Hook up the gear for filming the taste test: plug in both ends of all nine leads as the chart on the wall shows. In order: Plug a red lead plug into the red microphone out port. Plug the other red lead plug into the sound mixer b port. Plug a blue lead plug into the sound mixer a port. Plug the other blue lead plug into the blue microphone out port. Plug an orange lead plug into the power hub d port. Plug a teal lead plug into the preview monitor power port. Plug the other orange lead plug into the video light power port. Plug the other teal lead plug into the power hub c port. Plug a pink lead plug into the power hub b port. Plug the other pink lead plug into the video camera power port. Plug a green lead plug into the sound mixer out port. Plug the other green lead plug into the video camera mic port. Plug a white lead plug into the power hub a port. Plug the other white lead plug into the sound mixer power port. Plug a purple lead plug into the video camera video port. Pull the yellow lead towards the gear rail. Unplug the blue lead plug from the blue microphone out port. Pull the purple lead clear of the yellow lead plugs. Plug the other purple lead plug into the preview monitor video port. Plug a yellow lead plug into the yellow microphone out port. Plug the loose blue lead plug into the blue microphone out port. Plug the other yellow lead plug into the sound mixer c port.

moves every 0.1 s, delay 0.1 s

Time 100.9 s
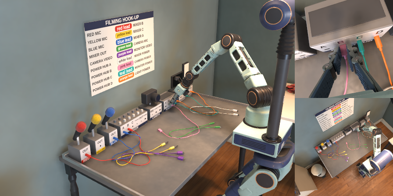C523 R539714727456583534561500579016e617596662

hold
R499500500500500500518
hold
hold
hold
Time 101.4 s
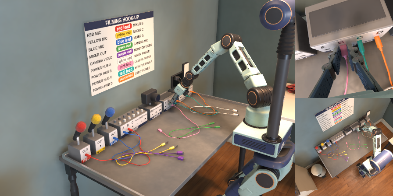C523 R539714727456583534561500579028e616596662

hold
R502496498
R504489496
R502480484500503500500
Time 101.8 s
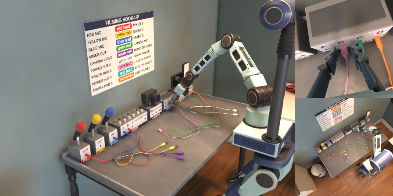C523 R539713727456583534561500579034e618594660

R497476467499506499500
R490480455499508499500
R486489452499509499500
R484496451500510498500e462485446
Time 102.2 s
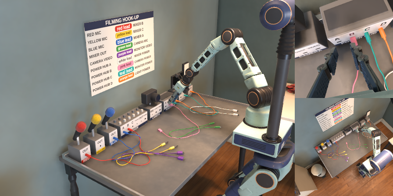C523 R537705712459583537568501573034e608583642

R483498450500510498500
R483498449500510499500
R482499446499511499500e471497442
R481500445499512499500e477500444
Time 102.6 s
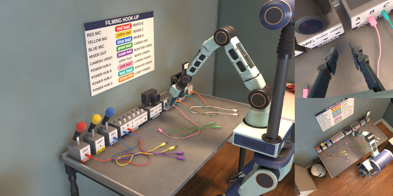C523 R530704690466584542578500563034e594580618

R480501441499512499500
R479504438500512499500
R479509440499512499500
R481515446499511499500
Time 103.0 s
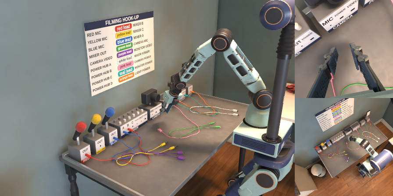C523 R521705665475585546588501548034e586582595

R486517459499508499500
R492517475500504500500
R497513490500502500500
R499506497
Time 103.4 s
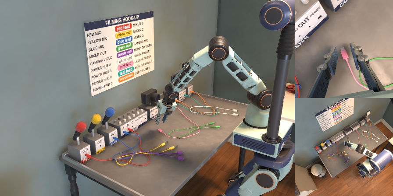C523 R516712650480586547592500538034e580588585

hold
hold
hold
R500502500499497500500
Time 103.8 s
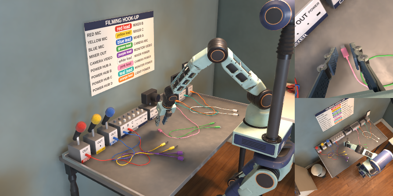C523 R516713650481586547593500538034e580589585

R499506499499493500500
R499515499499491500500
R500524499499491500500
R500523500499493501500
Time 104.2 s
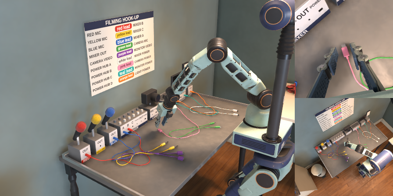C523 R515717649476587544588500547034e577590587

R500517500
R501508500
hold
hold
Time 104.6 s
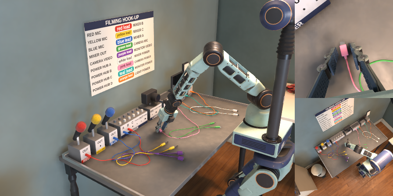C523 R515723649473587542586502551034e575593586

R500502500500500500466
hold
hold
R498501499500500500500
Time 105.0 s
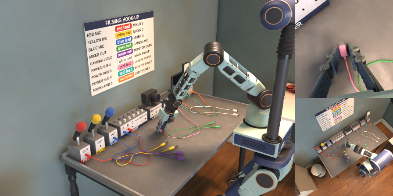C523 R516723649474587543586501551017e575593586

hold
R499501499
R500496500
R500487500499500500500
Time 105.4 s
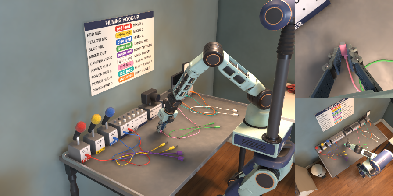C523 R515723649474586543586501551016e575593586

R501473507499498500500
R503461517499496500500
R505461530499492500500
R507472545500488500500
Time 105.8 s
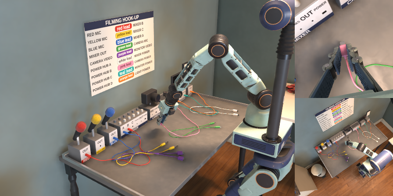C523 R517709656471587540583502556016e586582597

R508485554500486500500
R508497555499485500500e519497560
R508505552499486500500
R504516549500488500500
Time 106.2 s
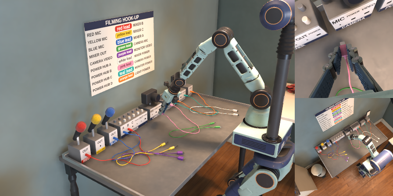C523 R520706678464587533569501572016e594581622

R501524545500490501500
R496523531500493501500
R493515517
R494507506
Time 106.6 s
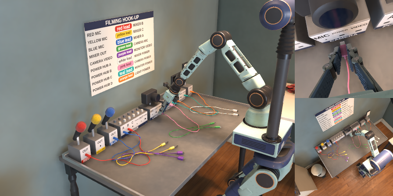C523 R519714693460587529561502579016e596589640

hold
hold
hold
R500500501
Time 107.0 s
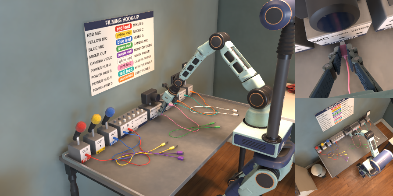C523 R518715693460587529561501579016e595589640

R499499502501500500500
R498497504
R497497504501500499500
R497499504
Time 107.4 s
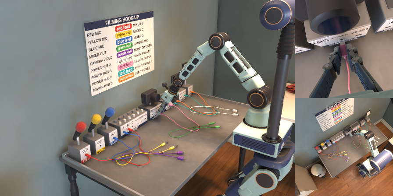C523 R517714694460587530561500579016e594590640

R496500503
R496500502
R496499503
R495499504
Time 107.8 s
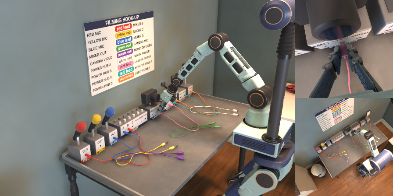C523 R516714695461587530561500579016e594591641

R494499505
R493499506
R492499506501500502500
R491499507
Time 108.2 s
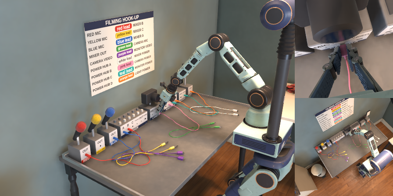C523 R515714696462587530561500579016e594591642

R490499508
R491498507
R492499506
R494499505
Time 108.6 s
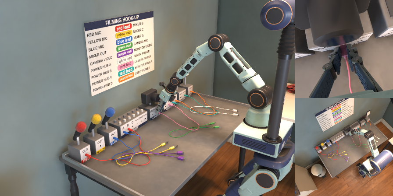C523 R515714696462588529561500579016e593592642

R496499503
R498499502
R499499501
R501499500
